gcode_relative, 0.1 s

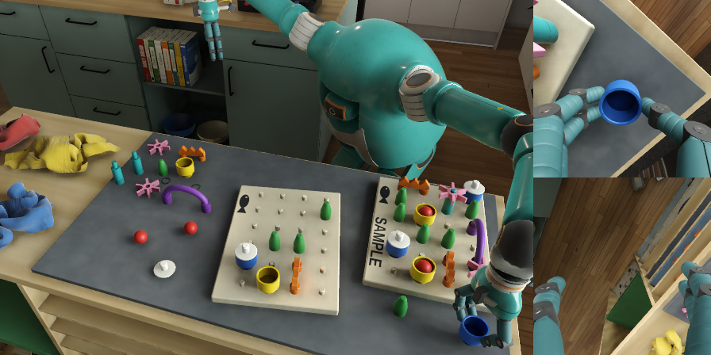R 364 -377 1057, 0 1 -100, 32 95 1, 126, tips 0 -75 146, 12 74 147, -12 74 147. L 425 687 915, -1 -2 -100, 32 95 -2, 37, tips 0 27 144, 12 -27 146, -12 -28 146. Base. Camera 985 839 1661, -42 -63 -65, -82 57 -2

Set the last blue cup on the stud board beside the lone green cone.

T2 G91 G1 X-0.2 Y-2.3 Z15.5 A0.0 B0.0 C0.0 S22.8
